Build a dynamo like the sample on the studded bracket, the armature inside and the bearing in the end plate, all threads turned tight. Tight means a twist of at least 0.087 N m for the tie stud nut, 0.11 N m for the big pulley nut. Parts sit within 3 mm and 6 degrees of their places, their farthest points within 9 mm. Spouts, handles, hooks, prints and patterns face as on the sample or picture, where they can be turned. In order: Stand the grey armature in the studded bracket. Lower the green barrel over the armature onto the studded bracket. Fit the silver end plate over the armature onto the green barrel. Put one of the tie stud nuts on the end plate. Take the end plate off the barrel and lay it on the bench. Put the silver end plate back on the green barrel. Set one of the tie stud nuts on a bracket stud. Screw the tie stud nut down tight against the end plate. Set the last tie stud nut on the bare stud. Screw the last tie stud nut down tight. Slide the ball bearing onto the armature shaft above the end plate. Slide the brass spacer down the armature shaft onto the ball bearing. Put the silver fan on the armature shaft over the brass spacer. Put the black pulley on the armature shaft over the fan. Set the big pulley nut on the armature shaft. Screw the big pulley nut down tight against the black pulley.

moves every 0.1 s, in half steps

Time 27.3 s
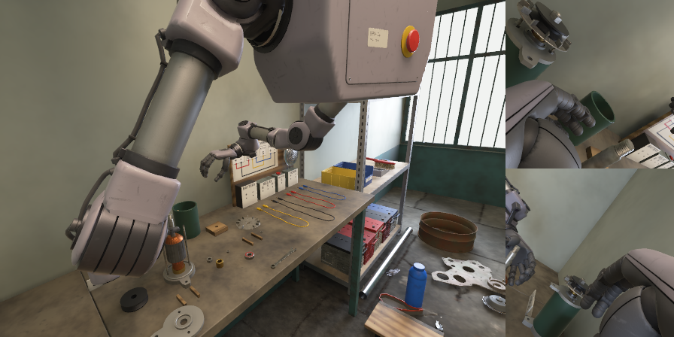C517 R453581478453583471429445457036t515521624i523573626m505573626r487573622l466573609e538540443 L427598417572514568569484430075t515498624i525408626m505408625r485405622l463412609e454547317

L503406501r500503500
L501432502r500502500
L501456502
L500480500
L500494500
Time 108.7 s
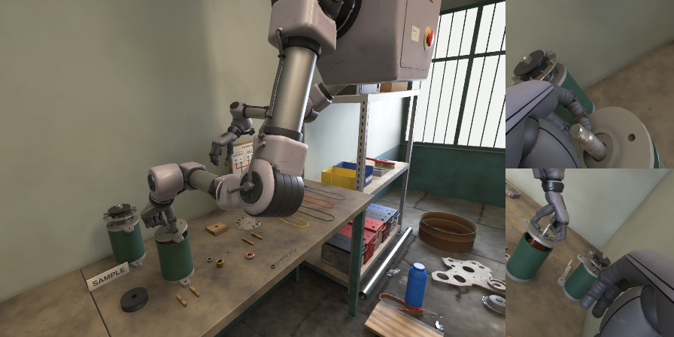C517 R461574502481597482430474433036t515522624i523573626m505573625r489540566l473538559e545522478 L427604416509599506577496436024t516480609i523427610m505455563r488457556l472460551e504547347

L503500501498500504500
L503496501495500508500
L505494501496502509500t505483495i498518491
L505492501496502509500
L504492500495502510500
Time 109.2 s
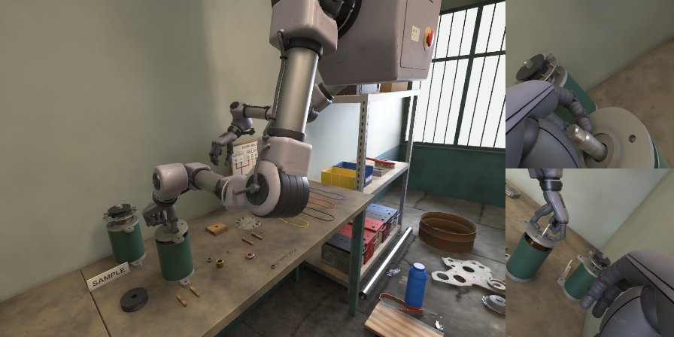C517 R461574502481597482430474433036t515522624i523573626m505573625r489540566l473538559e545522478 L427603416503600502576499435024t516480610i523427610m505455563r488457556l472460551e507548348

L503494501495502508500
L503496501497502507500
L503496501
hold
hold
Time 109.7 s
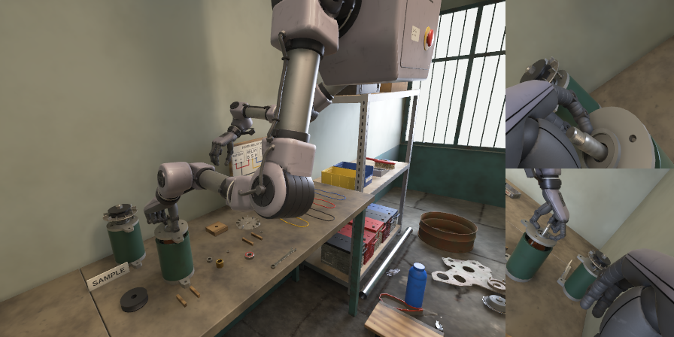C517 R461574502481597482430474433036t515522624i523573626m505573625r489540566l473538559e545522478 L427603416498600500575501434024t517480610i523427610m505455563r488457556l472460551e509548349

hold
L500502500
L500506500
L500510500
L500512500
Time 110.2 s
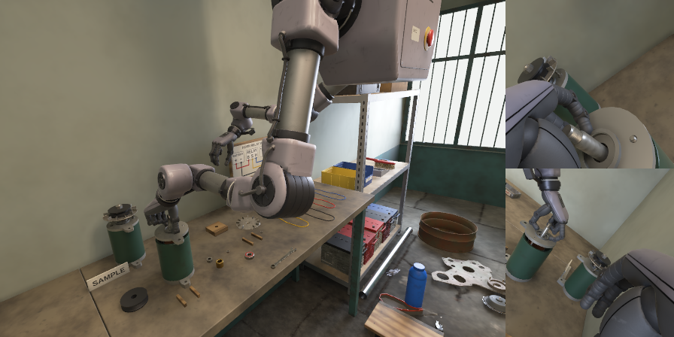C517 R461574502481597482430474433036t515522624i523573626m505573625r489540566l473538559e545522478 L427604416498600500575501434024t517480610i523428610m505455563r488457556l472460551e509549349

L500514500501500497500
L500514500502500496500
L497510499505500492500
L497508499507500489500
L497506499509500488500
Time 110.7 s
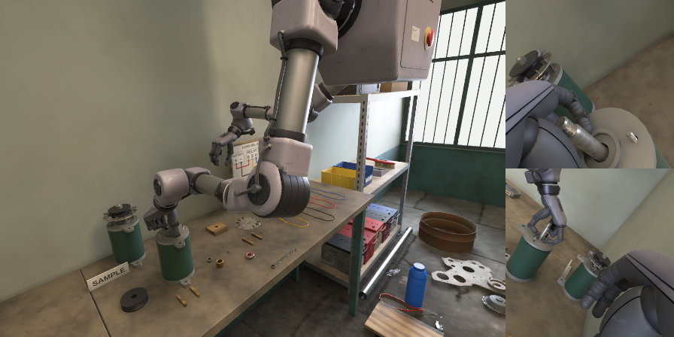C517 R461574502481597482430474433036t515522624i523573626m505573625r489540566l473538559e545522478 L427607416505600504575499434024t518481610i523428610m505455563r488457556l472460551e507548349

L499506498510498489500
L499506498506498491500
hold
L502504499
L502504499502500499500
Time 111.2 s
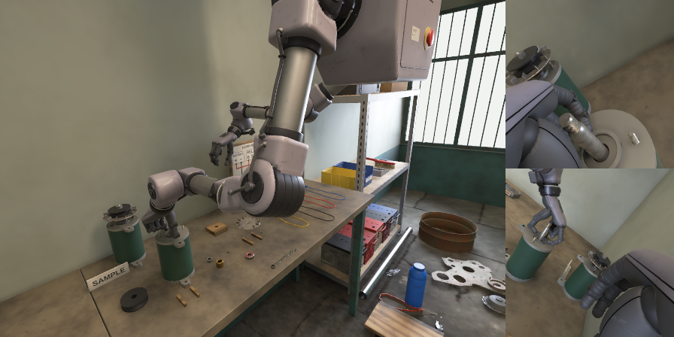C517 R461574502481597482430474433036t515522624i523573626m505573625r489540566l473538559e545522478 L427608416510599508576498435024t518481609i523428610m505455563r488457556l472460551e504547347

hold
hold
R509496506498504501500 L503506501t502486496i499514494
R519490512499510505500 Lt500495499i499505498
R538480524499520510500 Lt500501500i500499500
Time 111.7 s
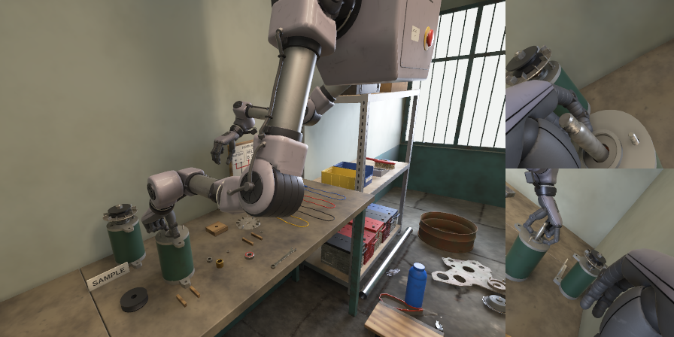C517 R463573504478596483427472437036t515522624i523573626m505573625r489540566l473538559e547524477 L427608416510599508575498434024t517481609i523428610m505455563r488457556l472460551e504547347

R555470532498530515500 L502504499
R571462544496538521500 Lt500501500i500498500
R582456551496544524500 Lt500502500
R586452553495546526500 L502500499t500504500i500496500
R585452552495546526500 L502496499t500505502i501494502m500501503r500501503l500501502
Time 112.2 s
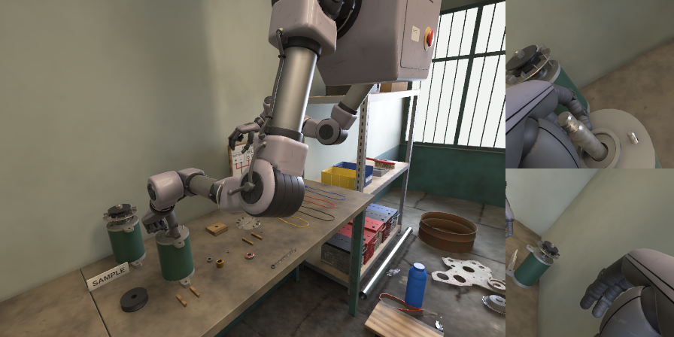C517 R481562516455589492417455467036t515522624i523573626m505573625r489540566l473538559e568543469 L427608416510599508576498434030t517484609i524424610m505455563r488457556l472460551e504547347

R585452552495546526500 L500484500t499503502i500494503m500501507r500503506l500501504
R585452552495546526500 L500470500i500498502m500502507r500503507l500501504
R586452553496548528500 L498442501t499500500m500500506r500502506l500501505
R582454551496548528500 L504422502498502501500t499498498i500503498m500500505r500500505l500501505
R582454551495548526500 L513412511498508501500t499495497i499506497m500499504r500500503
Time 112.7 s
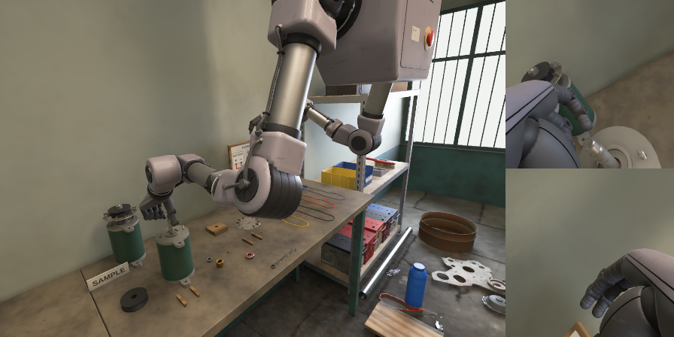C517 R502549530437576512423436503036t515522624i523573626m505573625r489540566l473538559e597551466 L428595416509599508575498434031t516485610i524422611m505457573r489460565l473462558e502545343

R580454552495546526500 L530418519500516500500t499492498i499508498
R572458545498542524500 L552438536501526502500t500490499i499510499
R560464538498536520500 L574462549500536504500t500489500i499510500
R545474529498526515500 L592482563500546504500t500499500i500501500
R529484520499516510500 L600498568500552504500t501495498i500504497m500500498r500500498l500500498
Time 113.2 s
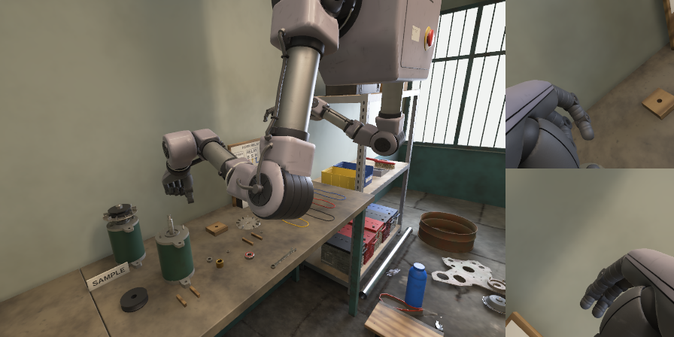C517 R518539540431566530440425526036t515522624i523573626m505573625r489540566l473538559e616552463 L445583428508600505552500415015t515475609i523433609m505456574r489460566l473462559e507547346

R511492510500508504500 L597510568500554504500t500504500i500503500m500501500r500499500l500501500
L590526560499552503500t500500501m500500501r500500501l500500501
L580550552499554503500t500499501m500500501r500500501l500500501
R500502500 L566572544500554504500t500496500
L554594535500552504500
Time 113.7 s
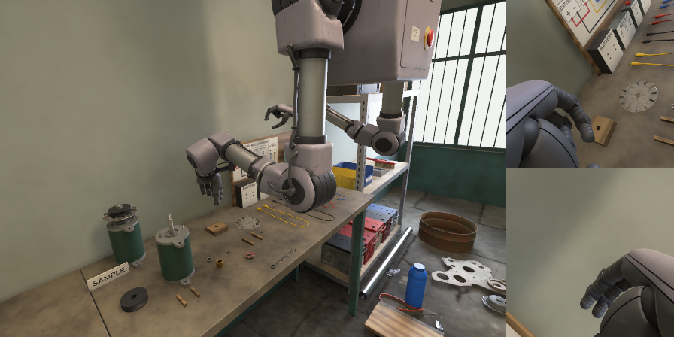C517 R518539541431565532441424527036t515522624i523573626m505573625r489540566l473538559e617552462 L465595441505600502507501400011t516472609i522437610m505457575r489460566l473462559e524553365

L546608530500552504500t500494497i499507497m500500498r500500498l500500499
L544616527500554504500t499500500i500501500m500500499r500501500l500500501
L542610526501552506500t500499500i500501500r500500501l500500501
L538598524501546506500t500501501i500497501m500500501r500500501
L531584521500538504500i500498501
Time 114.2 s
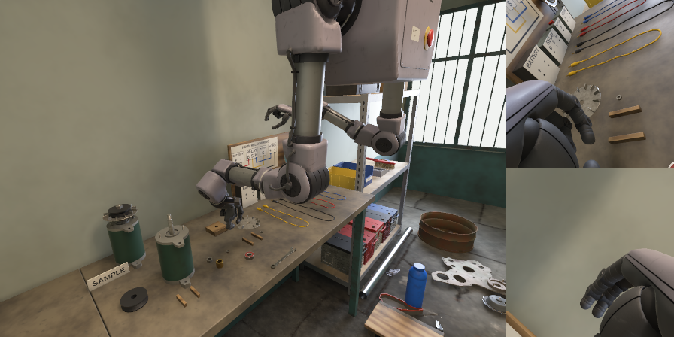C517 R518539541431565532441424527036t515522624i523573626m505573625r489540566l473538559e617552462 L476623448502600500464501407007t515470608i522438609m505457574r489460566l473462560e524553377

L523558514499528503500l500500499
L514536508499518503500
L507516503
hold
hold
B500499500
